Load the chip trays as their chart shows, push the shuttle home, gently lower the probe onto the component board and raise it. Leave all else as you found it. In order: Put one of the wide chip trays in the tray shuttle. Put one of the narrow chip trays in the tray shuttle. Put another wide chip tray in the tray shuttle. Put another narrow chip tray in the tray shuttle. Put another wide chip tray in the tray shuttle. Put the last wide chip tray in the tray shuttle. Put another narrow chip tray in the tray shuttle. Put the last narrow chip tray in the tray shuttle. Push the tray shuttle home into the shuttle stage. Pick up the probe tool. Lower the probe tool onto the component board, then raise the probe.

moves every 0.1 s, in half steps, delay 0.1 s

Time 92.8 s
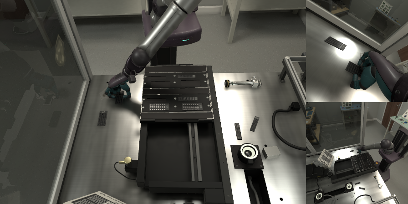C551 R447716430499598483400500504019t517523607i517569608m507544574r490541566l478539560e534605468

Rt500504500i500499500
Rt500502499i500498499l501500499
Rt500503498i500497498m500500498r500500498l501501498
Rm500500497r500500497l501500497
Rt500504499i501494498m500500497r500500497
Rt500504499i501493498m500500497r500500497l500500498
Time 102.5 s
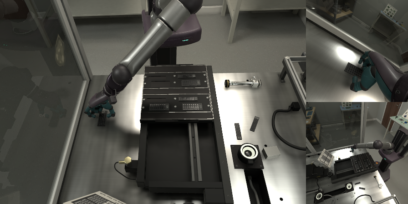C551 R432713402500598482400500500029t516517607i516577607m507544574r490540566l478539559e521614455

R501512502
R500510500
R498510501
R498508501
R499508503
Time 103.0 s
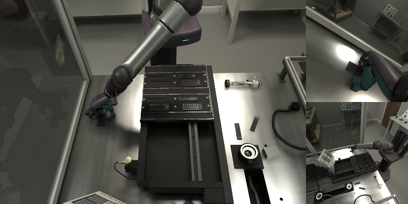C551 R432715402500598483400500500029t516517607i516577607m507544574r490540566l478539559e521616455

R499498503
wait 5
Rt501504500i501496500
R501500502t501505500
Ri501495501
Rt500503500i500495501
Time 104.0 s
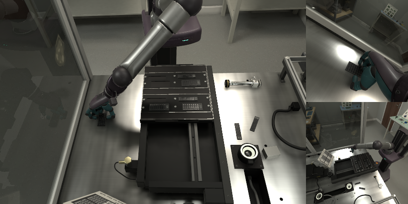C551 R432715402500598482400500500024t517520607i517574607m507544574r490540566l478539559e521616454

Ri500495500
Rt500502500i500495500
Rt501502500i501495500
Rt500501500i500499500
Rt500502499i501498498m500500499r500500499
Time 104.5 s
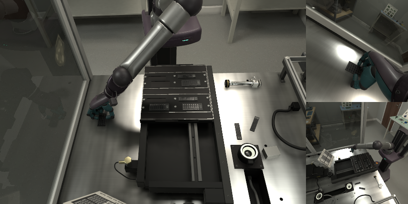C551 R432716402500598482400500500017t517523607i517567608m507544574r490540566l478539559e521616454

Rt500503498i501496497m500500497r500500497l501500498
Ri501496499
Rt500504499i500494499m500500497r500500497l501500497
Rm500500497r500500497
R499496503t500505498i501493497m500500497l500500498
R499492503t500506498i501492497m500500497r499500497l500500498
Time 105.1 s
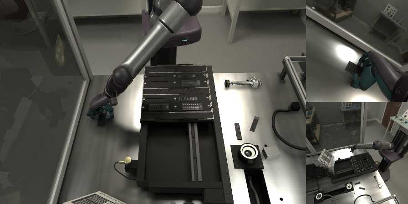C551 R432715402500598482400500500017t517524607i517567608m507544570r491540562l479539556e521616455

R499480503500502500500
R501462502500506500500t500507497i502491496m500500497r500501497l500501498
R508434504500518500500
R517412507500530500500m500500497r500501498l500501498
R532398515498546501500
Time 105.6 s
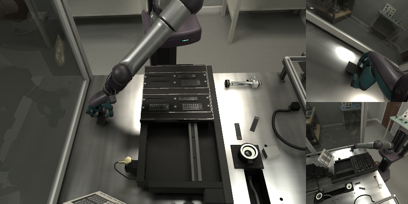C551 R432711403500598482400500503016t517524607i518567608m507544565r490541558l479540553e523614456

R549398522498556501500
R564410527498564501500m500501499r500501499l500501499
R576426534498566501500
R583444536498568501500
R587458539498568501500
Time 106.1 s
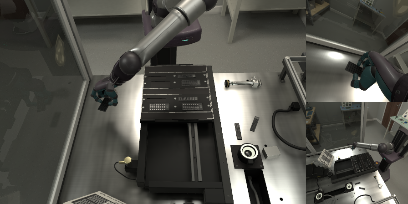C551 R439694406494598482406500534017t517524607i518567608m507545563r490542556l478541551e536615461

R587472539500568500500
R588482538501568502500
R588490538501568502500
R590494537501568502500
R591498539500568500500
